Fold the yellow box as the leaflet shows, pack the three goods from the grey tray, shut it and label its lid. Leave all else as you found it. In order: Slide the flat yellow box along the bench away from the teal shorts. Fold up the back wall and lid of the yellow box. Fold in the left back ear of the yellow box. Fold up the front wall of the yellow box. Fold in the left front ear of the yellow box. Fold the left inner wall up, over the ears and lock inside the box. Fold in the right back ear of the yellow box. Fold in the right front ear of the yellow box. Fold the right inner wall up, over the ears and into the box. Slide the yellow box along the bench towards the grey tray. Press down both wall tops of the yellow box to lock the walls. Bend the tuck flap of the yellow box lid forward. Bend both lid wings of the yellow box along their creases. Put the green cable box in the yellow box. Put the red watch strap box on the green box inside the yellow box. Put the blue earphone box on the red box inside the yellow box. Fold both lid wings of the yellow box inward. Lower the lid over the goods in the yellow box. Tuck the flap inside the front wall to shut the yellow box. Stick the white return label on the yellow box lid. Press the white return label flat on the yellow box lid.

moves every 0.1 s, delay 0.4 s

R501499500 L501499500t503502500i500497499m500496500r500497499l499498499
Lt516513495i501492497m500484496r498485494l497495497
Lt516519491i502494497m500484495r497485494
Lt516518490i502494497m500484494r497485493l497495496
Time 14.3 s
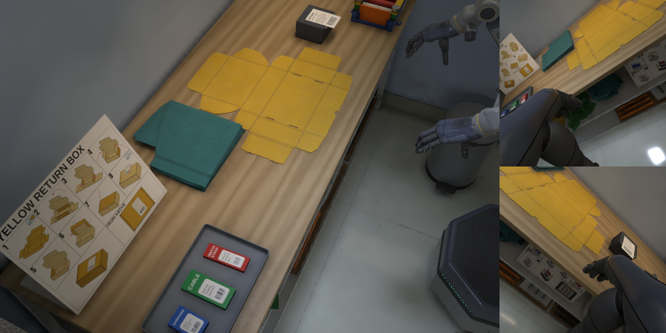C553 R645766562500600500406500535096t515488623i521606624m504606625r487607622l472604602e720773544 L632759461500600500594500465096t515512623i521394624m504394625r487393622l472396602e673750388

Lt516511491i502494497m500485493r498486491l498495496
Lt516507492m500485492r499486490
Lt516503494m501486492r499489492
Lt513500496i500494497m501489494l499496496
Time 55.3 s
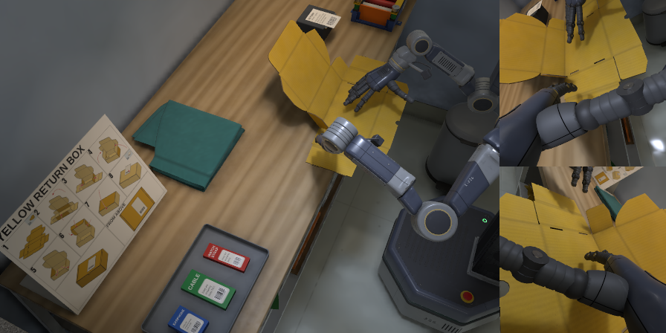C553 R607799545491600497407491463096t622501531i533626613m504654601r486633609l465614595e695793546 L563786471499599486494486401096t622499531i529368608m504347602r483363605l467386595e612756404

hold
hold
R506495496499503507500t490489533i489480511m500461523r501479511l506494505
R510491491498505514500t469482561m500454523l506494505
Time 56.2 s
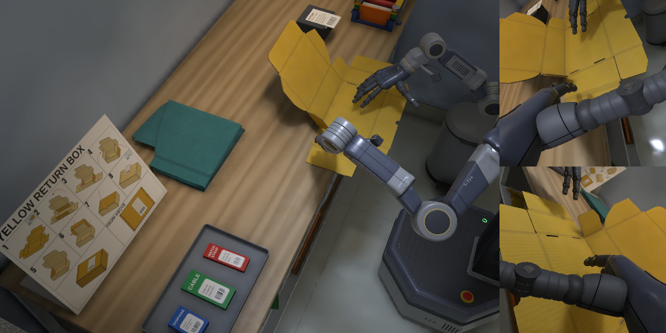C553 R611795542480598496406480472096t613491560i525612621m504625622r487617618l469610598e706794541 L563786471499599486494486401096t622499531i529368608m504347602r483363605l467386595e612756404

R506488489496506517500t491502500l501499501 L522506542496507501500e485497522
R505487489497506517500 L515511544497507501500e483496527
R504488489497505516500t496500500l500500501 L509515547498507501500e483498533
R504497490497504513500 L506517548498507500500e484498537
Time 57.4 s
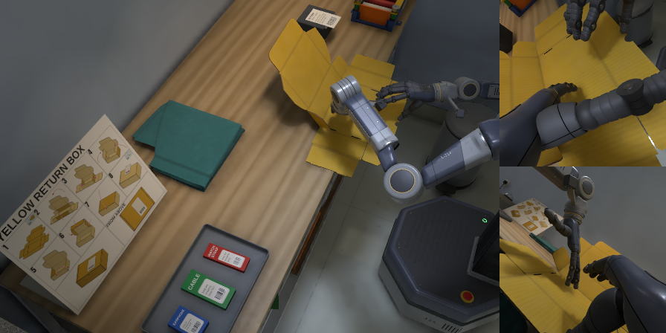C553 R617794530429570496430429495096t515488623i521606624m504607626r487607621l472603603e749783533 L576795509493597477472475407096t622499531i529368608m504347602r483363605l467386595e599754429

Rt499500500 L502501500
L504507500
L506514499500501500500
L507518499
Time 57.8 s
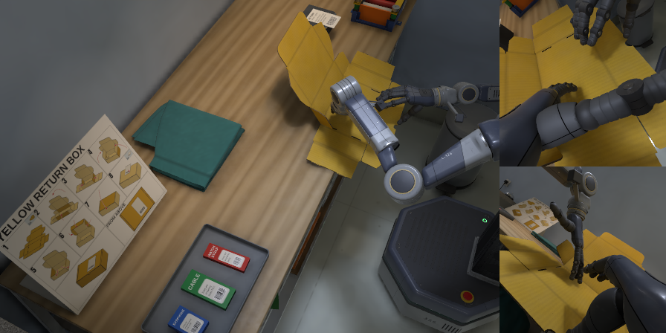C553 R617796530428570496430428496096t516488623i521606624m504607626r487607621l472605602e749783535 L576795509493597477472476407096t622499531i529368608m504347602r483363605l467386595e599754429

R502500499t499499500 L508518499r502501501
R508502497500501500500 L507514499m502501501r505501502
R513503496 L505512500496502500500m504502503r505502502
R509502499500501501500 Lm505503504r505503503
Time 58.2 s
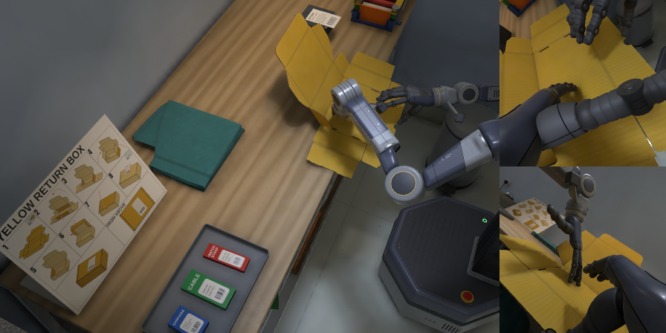C553 R617796530428570496430428496096t515488623i521606624m504607626r487607621l472605602e749783535 L577798509493597477472476407096t622499531i529368608m504347602r483363605l467386595e601756429

Rt501500500 Li502503502m505505505r504504503
R501500500 Lm505505505r502504503
Lm504504504r500504503
R500500501 Lm503505505r498504502
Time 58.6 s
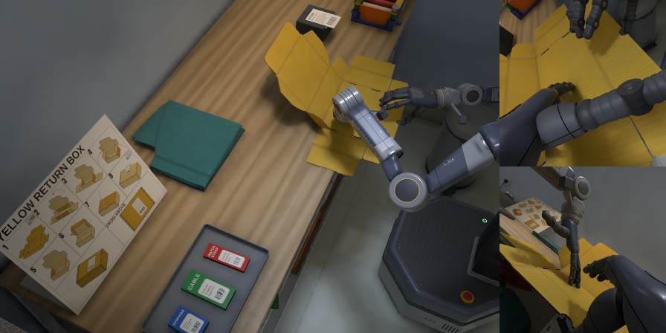C553 R620797528429570497430429496096t514488623i521606624m504607626r487607621l472605602e752781534 L578801509494598482472481406096t622499531i527365606m504345600r484362604l467386595e603760427

R496503505 L505509501493501501500m501505505r497503502
R492506509500499500500 L505509503493500501500m500504505r496503502
R491505512500501503500 L505509502m499503504r496501502
R492502513499503507500 Lm499502503r497500501
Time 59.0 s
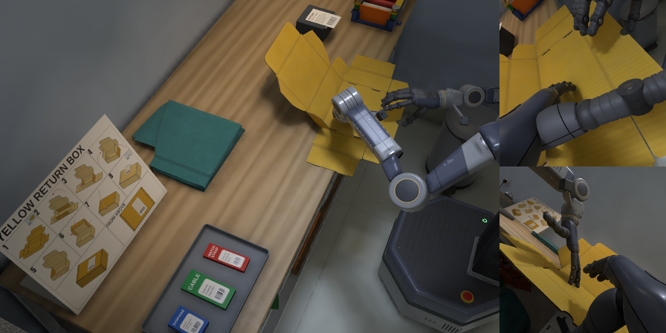C553 R621797528428569497431428496096t515488623i521606624m504607626r487607621l472605602e753781535 L578801509494598483472482406096t622499531i528366606m506347602r485363605l467386595e603760427

R493501514499505510500 Lm499501501r499499500
R493500514500506510500 Lm499500500r501498498
R493496510500505503500 Lm500498497r503497497
R493492504500502496500 Lm502498497r505498498
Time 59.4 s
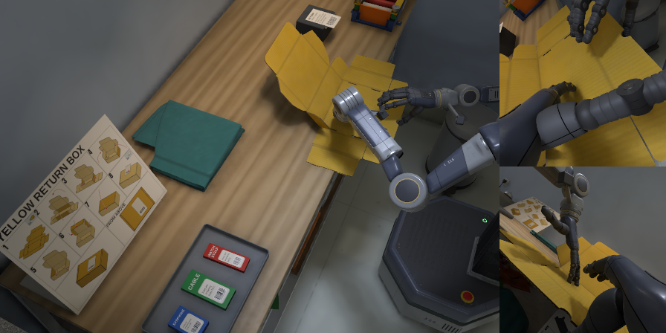C553 R618799531427568498432427496096t515488623i521606624m504607626r487607621l472605602e750783540 L579801510494598483473482405096t622499531i527368607m505348603r482364606l467386595e603760427

R493489501500500493500t499504501 Lm504498496r506499499
R494489500500500492500t499506502 Lm505500499r506502501
R493491501500501492500t499508503 Lm505503503r504504503
R492492502500502492500t500508503 Lm500503504r502507505
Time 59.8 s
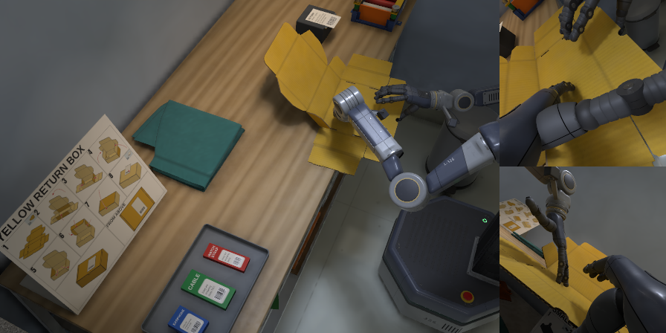C553 R615798536420560502440420502096t516484622i521606624m504607626r487607621l472605602e748784544 L579802510494598483473482405096t622499531i526365605m503346601r482362604l467386595e603760427

R492492502499502493500t501511504 Lm497503504r498508507
R492491502499502491500t501513504 Lm495505506r495509508
R490492502499502487500t502513504 Lm494505506r493507507
R488493504499504484500t502512504e463511498 Lm494505506r493507507
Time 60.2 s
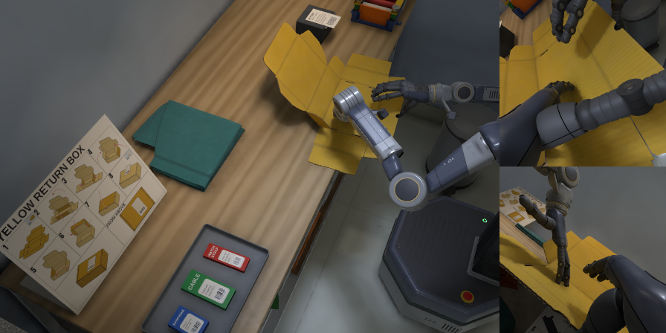C553 R613795536428570503430428502096t514482621i521606624m504607626r487607621l472605602e744785527 L579802510494598482473481405096t622499531i525364604m507345599r487361603l467386595e603760428

R488494505498504483500 Lm495505506r494506505
R489496505498504483500 Lm498505506
R491499505498503484500t502508502 Lm503504505r500499498
R493502504498503486500t503507502 Lm507503504r504496495
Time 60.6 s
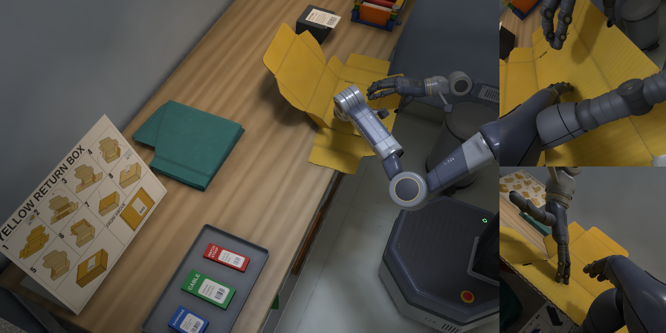C553 R611793537440580504420440505096t514487622i521606624m504607626r487607621l472605602e734786515 L579801511494598483473481406096t622499531i523366606m504347601r484363606l467386595e603760428

R493503505498503486500 Lm510503503r507495494
R492503506498504484500t502505501 Lm512503502r509496495
R490502507498504483500t502505501 Lm512499497r507499498
R489502506498504483500t502505501 L503508499m511500498r499502503
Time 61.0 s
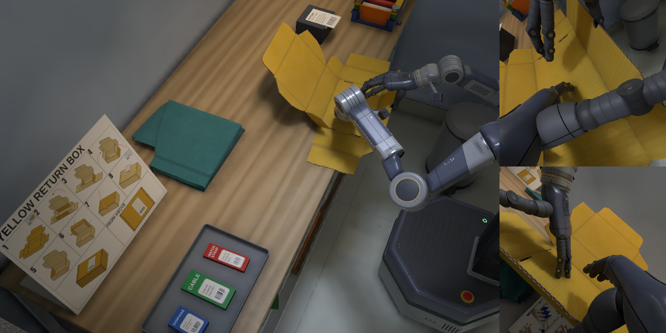C553 R608792538459591505409459510096t514490624i521606624m504607626r487607621l472605602e718793532 L579801511493598483472482406096t622499531i525366606m500347603r480364607l467386595e603760427

R490503506497504482500 Lm506502501r495503504
R490504506497503482500t501505501 Lm496505506r495503504
R490505506497502482500 Lm487506508r493506506
R490505505497501482500t501504501 Lm487506508r491508507
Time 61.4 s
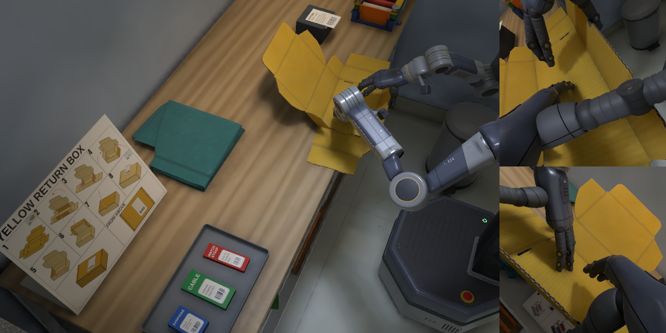C553 R605793540484599502403483516096t516490624i521606624m504607626r487607621l472605602e698789563 L579802510494598482473481405096t622499531i527364604m508345600r489359600l467386595e603760427

R491506504497500483500t501502500 Lm487505506r490510508
R494510503497500487500t501501500e481486504 Lm488506507r492510507
R496514503498500490500 Lm488506506
R499520503499501493500 Lm490506506r498506504
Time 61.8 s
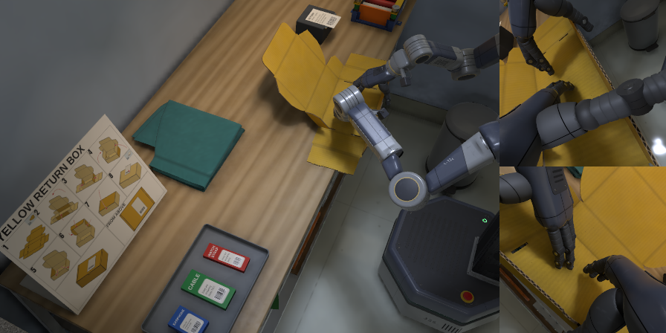C553 R601794542510599498402510519096t516491623i521606624m504607626r487607621l472605602e681780571 L579802510494598482472481406096t622499531i525364605m511346600r485361603l467386595e603760428

R501524502499501494500m499503500 Lm493501500r503505503
R504523501m499506501 Lm498495494r509502501
R505522501498500492500m499507502 Lm502495494r511500500
Rm499508502 Lm506495494r511499500
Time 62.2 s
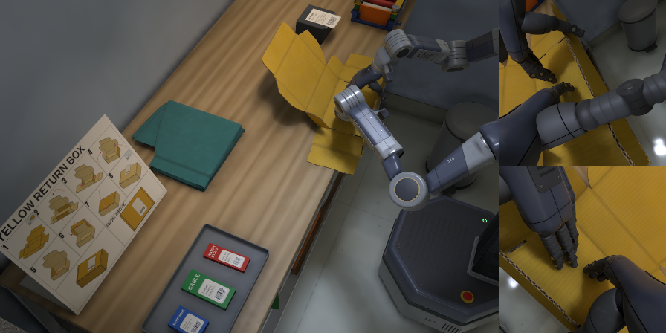C553 R598796543528596494406529518096t515491623i521606624m505604625r487607621l472605602e671774573 L580801511493598483471482406096t622499531i524366606m502347603r479364606l467386595e603760428

Rm499510502 Lm509496493r512501501
Rm499512502 Lm509496493r511503503
Ri501502499m499513501 Lm501499499r507504504
Ri502503499m499515501 Lm497500500r500505506
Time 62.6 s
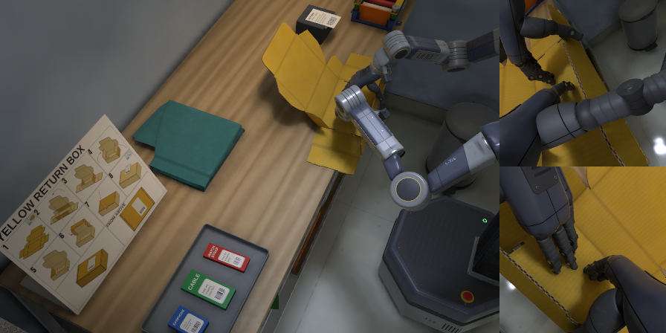C553 R597797543526596494405527518096t516490623i520605624m504600624r487607621l472605602e672774573 L580802510493598483472481406096t622499531i528364605m500344600r482363605l467386595e603760428

Rm499516501 Lm495501501r495507507
Rt500502500m500517501 Lm497501502r490506505
Ri501503499m500518501 Lm498499499r488498498
Lm498496494r488496495
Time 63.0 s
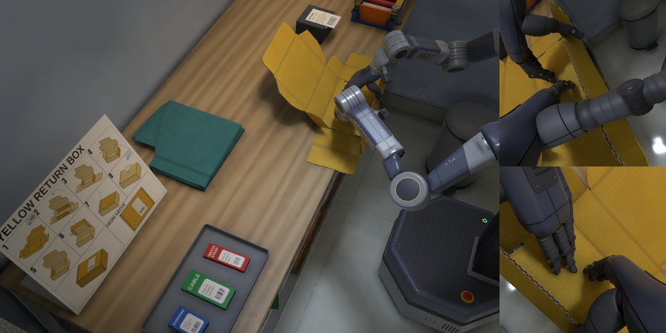C553 R597797543526596494405526518096t516490623i520604625m504599624r487607621l472605602e672774573 L579802510493598482473481406096t622499531i529364604m509342596r490361604l467386595e603760428

Rm500518500 Lm499496494r488497494
Ri499500500m500519500 Lm500500499r494496494
Ri499499501m500520500 Lm501501502r503495494
Lr511494494
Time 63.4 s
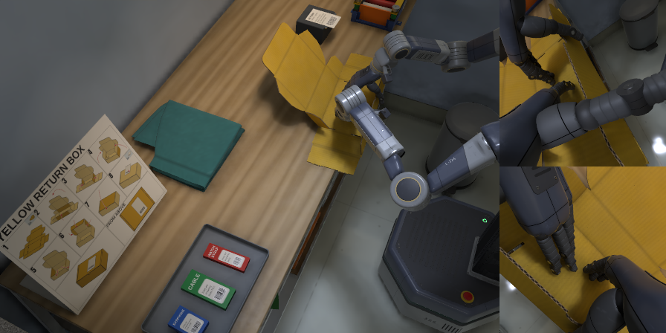C553 R597797543526596494405526518096t516492623i522606624m504600624r487607621l472605602e672774572 L580801510493598482472481406096t622499531i527364604m504344599r484361605l467386595e603760428

Rm500521499 Lm501499499
Lm502500500r507497497
Rm500522498
Lm501501502
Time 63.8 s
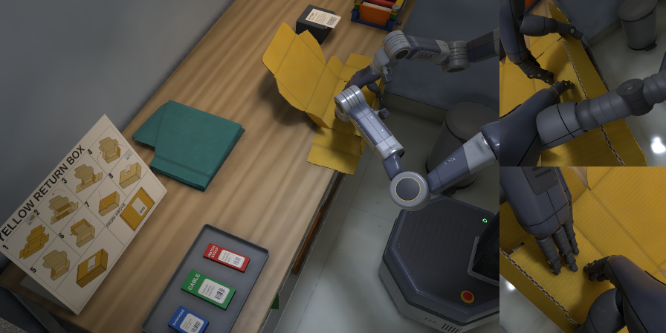C553 R597796543526597494405526519096t516491623i521607624m504600625r487607621l472605602e672774573 L580802510494598482472480406096t622499531i528363603m504343597r475358600l467386595e603760428

Rm500523497 Lm500501501
Rm500524497 Lm499500500
Lm498501501
Rm500524497 Lm498503504
hold
Rm500525496 Lm500505506
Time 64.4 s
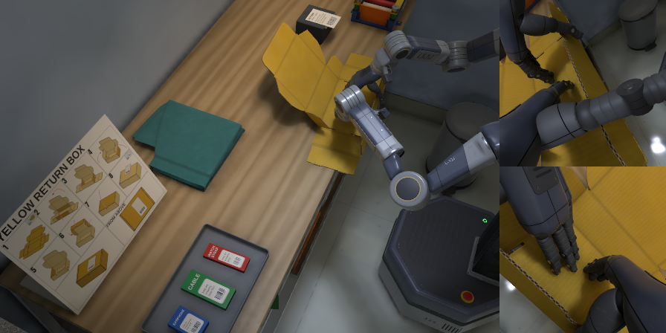C553 R597796543525597494405526519096t516491623i521606624m504600625r487607621l472605602e672774573 L580802510494598481472480406096t622499531i528363603m505342597r485353595l467386595e603760428

Lm500506507
Lm501506507
Rm500525496 Lm501507508
Rm500526496 Lm502509509
Lm502509510
Lm502511511
Rt499501500 Lm502512512
Rm499526495 L498498492494499501500m501512512
L497481481494497501500
Rm499527495 L494472470496496500500e498486479
L494474462498497500500m499497497
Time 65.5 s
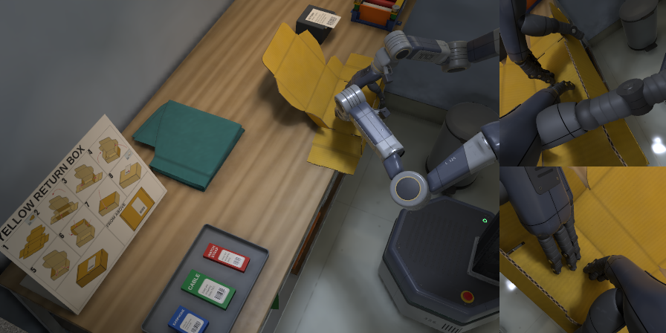C553 R598796543526597494405526519096t516491623i521606624m504601624r487607621l472605602e672774572 L580801510494598482472481406096t622499531i528364604m505345600r485353595l467386595e603760428

L497485457500494500500m499491492
L501495455503489499500m499491491
L503501455505486498500m500494494
L504504456506484499500m500498497e542518466
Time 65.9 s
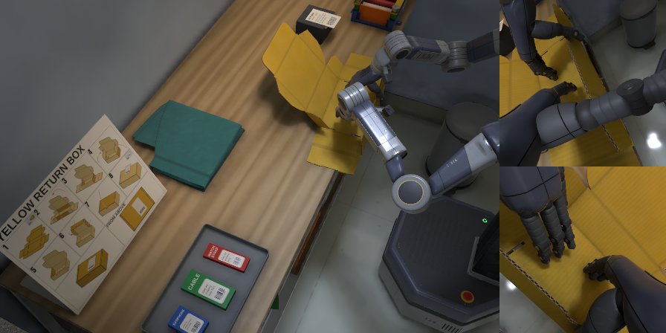C553 R598797543526596494405526519096t515491622i521606624m504601624r487607621l472605602e672774572 L579794502494597478476478406096t622499531i529368608m505357612r485353595l467386595e603757422

Rt501501500m500527495 L503509456505486499500e545517471
L501514456504491499500e545517479
L508516463503495499500e543516485
Rt500500501 L519513473502498499500e541515490
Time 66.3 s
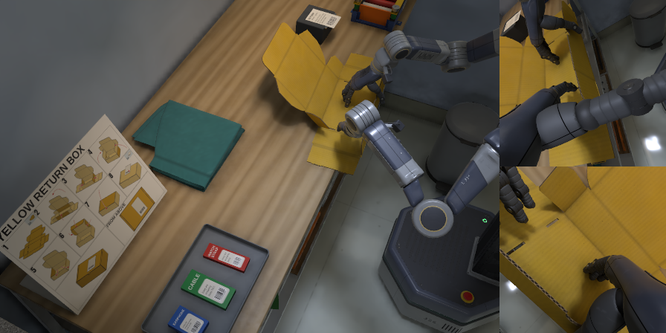C553 R598796543526596494405527519096t515491622i521606624m504601624r487607621l472605602e672774572 L580790482497598483490483402096t622499531i529368608m505348603r485353595l467386595e615761407

R504522503498500491500t500500501m500526496 L527509487501500500500e536514496
L530506501500502500500
L526503515
L518502525
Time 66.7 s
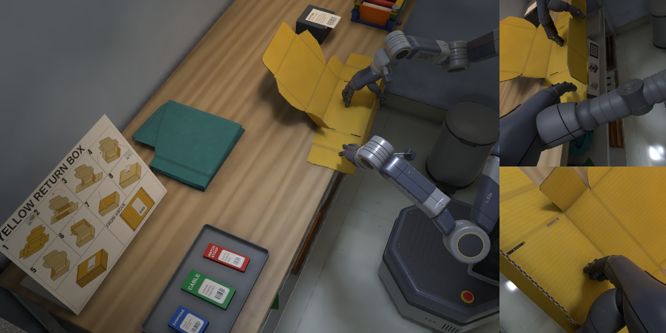C553 R598797543526596494405527519096t516492622i521606624m504601624r487607621l472605602e672774572 L584794463500600490506490401096t622499531i529368608m505347602r485353595l467386595e635769397

Rm500525496 L509502529
L503502528
L490502522500502499500
L474502514500505499500
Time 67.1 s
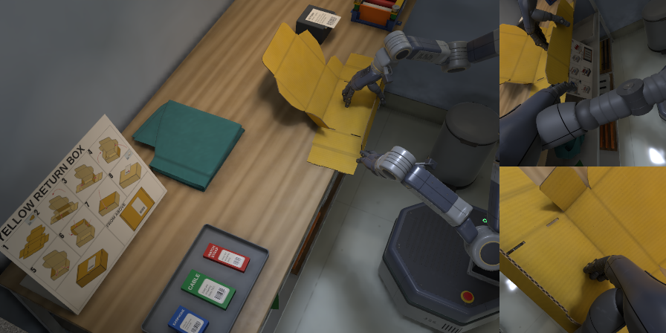C553 R598797543526596494405526519096t515489622i521606624m504602624r487607621l472605602e672774573 L595797461499600492505492400096t622499531i529368608m505347602r485353595l467386595e648775397

Rt500503501m500524497 L464502512500510499500r500499499
Rt500501500 L459503517500514500500e455479508
Rt500497500 L462503525500516500500l499499499
R505522500m503513500 L472502533499517500500l495496496
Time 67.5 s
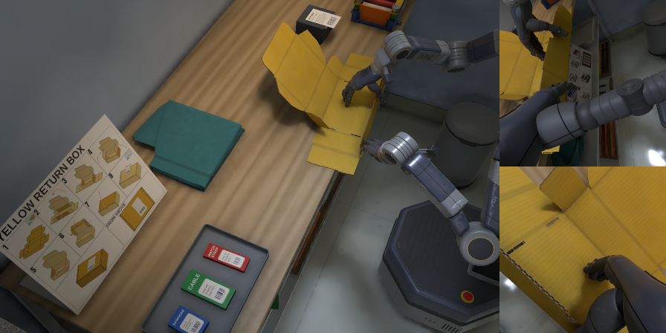C553 R598797543526596494405526519096t515490623i521606624m504602623r487607621l472605602e672774573 L598797473500600491503491400096t622499531i529368608m505347602r486353595l467386595e642776400

Rt500496500m507507502 L483502540499517500500l494496497
Rt500499500m511500503 L493502544499517500500r496498497l494496497
Rm515491507 L503503543499516499500l497496497
Ri503497502m516485508 L512505541498513498500l500490495
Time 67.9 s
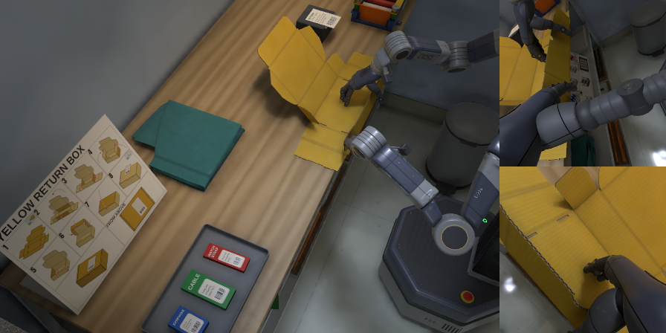C553 R597796543525597495405525520096t516492623i521606624m500614621r487607621l472605602e672774573 L585797477498600492487492401096t622499531i529368608m505347602r492355598l468390598e624768404

Ri503494503m515476511 L510503529498508500500r500498497l500487494e486494517
Ri504492503m512470512 L503501513499503500500r501497496l496488494
Ri503492503m512466512 L495501495500498499500l492488495
Ri503493502m512462512 L488501477500493500500l491488495
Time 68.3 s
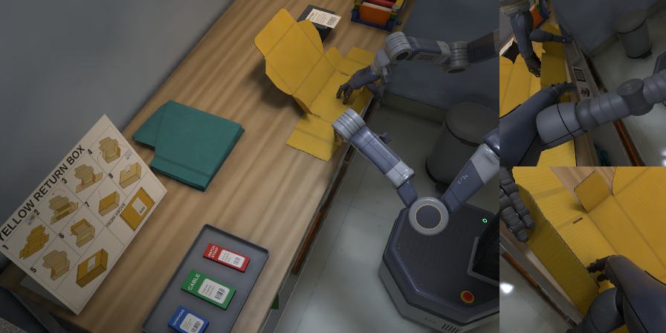C553 R597797544524597495406524522096t515488623i517610622m495633616r487607621l472605602e673775572 L579796492496600494464493407096t622499531i529368608m505347602r487354597l467408607e611763414

Rm512459512 L489500466500488500500l491489494
Ri501498501m511456511 L498501462500484500500l490492494
Ri500502499m509455509 L508503461500482500500l492496497e535513471
Ri499505498m508456507 L516503462501482499500r501498497l493497497e542515472
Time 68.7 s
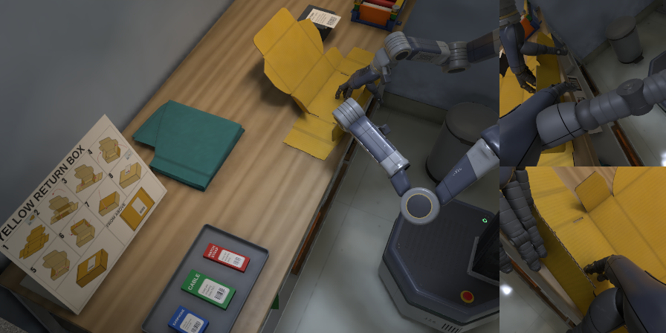C553 R596797545523597495405523522096t515488623i521605624m498632616r488607621l472605602e673775573 L582797498497600493458492410096t622499531i529368608m505347602r488354597l474399603e609762418

Ri499506498m506456505 L522503463502483499500r502498497l494497497
Ri499506498m503460504 L524503464502483499500l502495496
Ri499506498m502466503 L524504464502485500500l506496497
Rt499500500 L523506463502488500500l507499499
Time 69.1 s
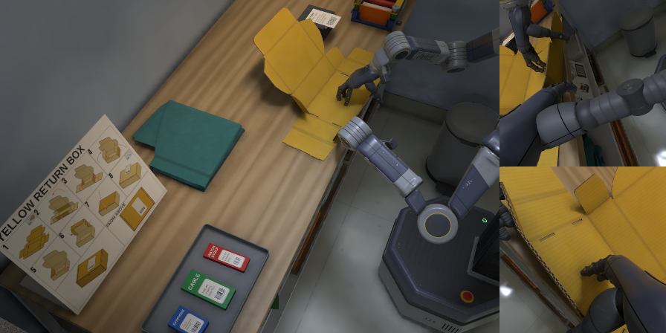C553 R596797545522597495405522522096t515488623i523600626m504621621r488607621l472605602e673775573 L581798483497600493478492403096t622499531i529368608m505347602r489353596l464388597e620767406

Rt499500500m500499501 L518506469502492499500
Rm498518501r500496502 L510506480501496499500e528504499
Rm497521500r500494502 L505505487500498499500l501500500
Ri501497501m498521499 L502504488500498500500e513508510
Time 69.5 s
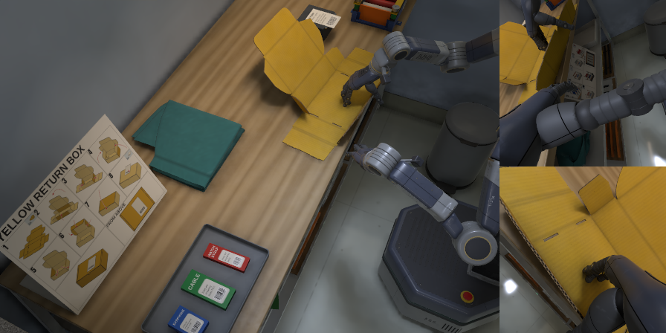C553 R596797543524597494405525520092t516488623i521605624m509584626r487608621l472605602e672775572 L591799466499600496503496400096t622499531i529368608m505347602r490353595l463384594e644776399

Rm498523499r501492503 L502503488500499501500e512528545
Rt500501500i502496502m497527498 L505504488500498500500e510533560
Ri502495502m496531497r502491503 L507505489500498498500e508519542
Rm496533495r502490503 L504504493e504507517
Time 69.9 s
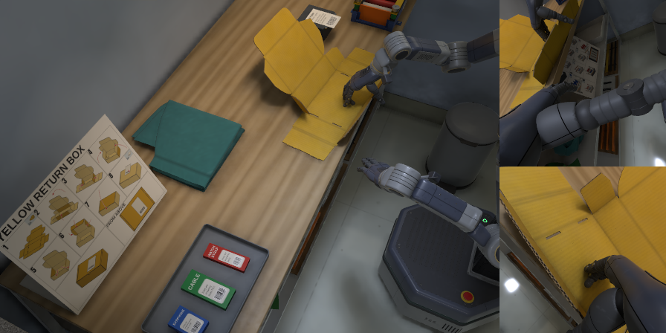C553 R597797543525597494405525519094t515487623i520608623m508583626r487611620l472605602e673775572 L597801456499600499511499401096t622499531i529368608m505347602r490353595l467385594e659779399

Ri503494502m496534494r502490503 L501502498
Ri503492503m496534494
Rm496534494r501492502 L498501501500500500500
Ri503491503m497534493
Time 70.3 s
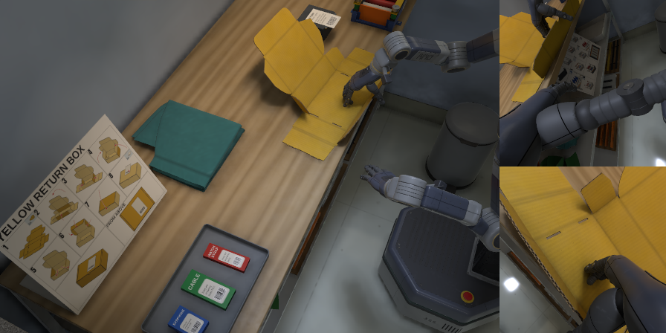C553 R597797543525597494405526519096t515488623i520609623m505591625r487610621l472605602e672774572 L599803450499600500515500401096t622499531i529368608m505347602r490353595l467385594e664789418

Ri502492503r500495501
Rm498530494r499501500
Rm499527495r499505499
Rm500523496r499506498 L498501502
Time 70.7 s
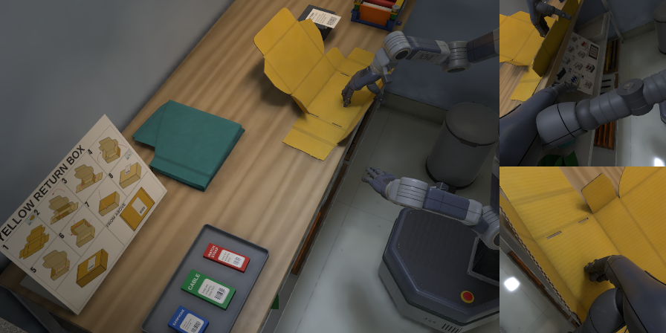C553 R597797543525597494405526519096t515488623i521608623m503599623r488605622l472605602e672774572 L600803449499600500515500401096t622499531i529368608m505347602r490353595l467385594e665790420

Ri499497501m500521497 L496501503
Ri499499500m500519498 L495502503
Ri498500500m501517499r500501500
Ri498502499m501516500
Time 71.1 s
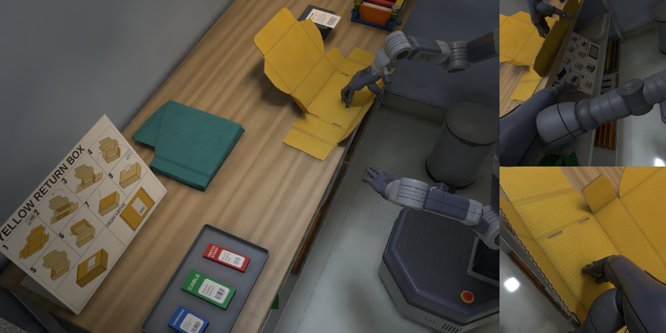C553 R598797543525597494405526519096t515488623i523603625m502607622r488601623l472605602e672774572 L600803449499600500515500401096t622499531i529368608m505347602r490353595l467385594e665790420

Rm501515500 L498501502
Ri499505498m501514500
Ri500506498m502513501
Rm502512501
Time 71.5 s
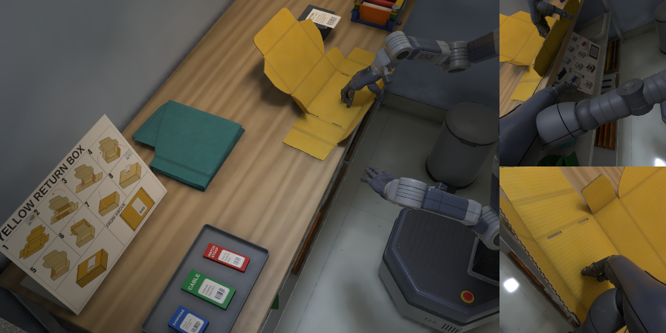C553 R598797543525597495405525519096t515488623i522600626m503608622r487607621l472605602e672775572 L599803449499600500515500401096t622499531i529368608m505347602r490353595l467385594e664790419

Rm502512501 Li498497498r494502502
Rm502511501 Li497497498r493503504
Lr494503504
Rt500500499m502511501 Li498498499
Rm502511501 Lr499500500
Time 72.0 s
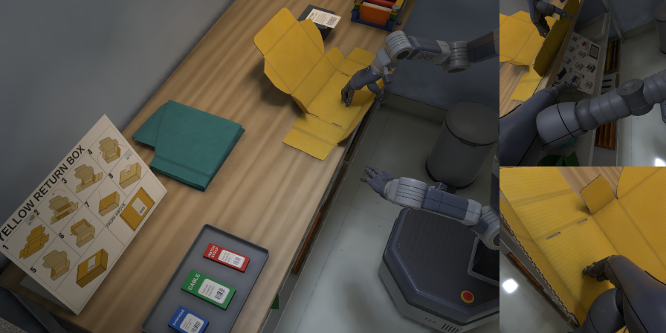C553 R597796543524597495405524519096t515488623i521603625m504607624r487607622l472605602e672775572 L599803449499600500515500401096t622499531i529368608m505347602r490353595l467385594e664790419

Rt500501499m502510501 Lr499501501
Rt500500501
Rt500501501 Lr500501501
Lr500502502
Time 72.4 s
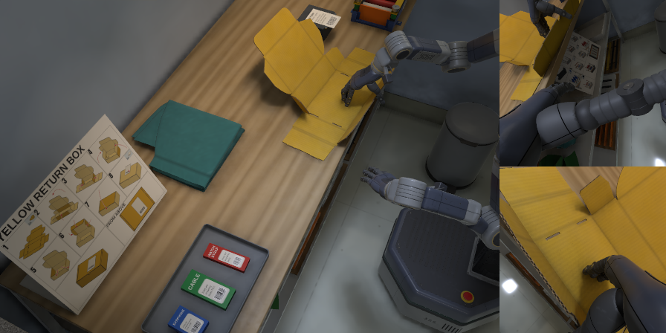C553 R597796543524597495405524519096t515488622i521603625m504606625r487607622l472605602e672775573 L599803449499600500515500401096t622499531i526364605m505347602r484356600l467385594e664790419

Rt500502501 Lr500503502
Rm501510501
Rt499502501 Lr500503502
hold
Rt500505501 L494500511499501499500
Rt500506502 L485497531497504499500
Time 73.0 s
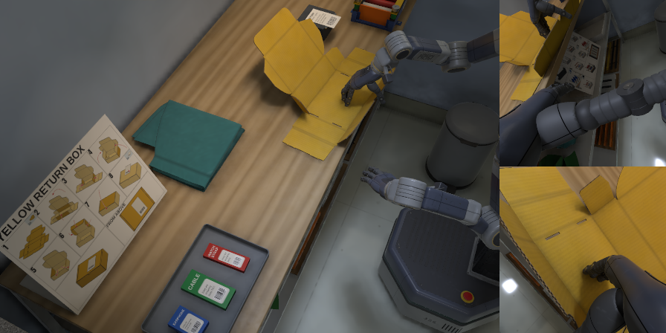C553 R597796543524597495405524519096t515487622i521603625m504606625r487607622l472605602e672774573 L599803449499600500515500401096t622499531i525364605m505347602r483359603l467385594e664790419

Rt500506502m502509501 L478496546496507499500
Rt500504501 L477496551496508500500
Rt500505501m502509501 L481497549496506500500
L487499545497505500500
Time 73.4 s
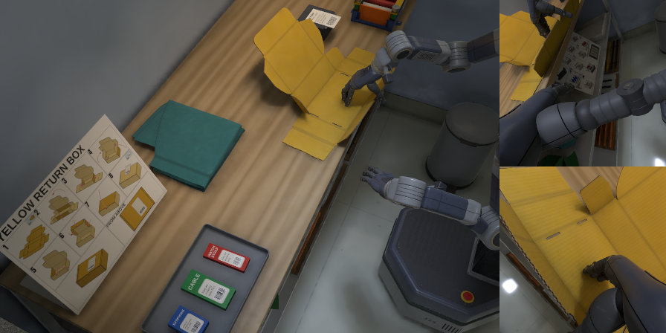C553 R597796543524597495405524519096t515485622i521604625m504607625r487607622l472605602e672774573 L599803451500600500514500401096t622499531i525364605m505347602r483362604l467385594e663789418

Rt500505501 L487500537499505500500
L481498527500506500500
L472495518500509500500
L463492512500513500500r501501501e456473502
